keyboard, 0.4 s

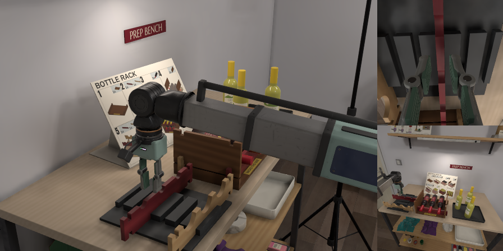R -96 540 924, 0 100 0, -87 0 49, 24. Camera 642, 0 38 93, 100 0 0

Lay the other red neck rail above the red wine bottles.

> f35
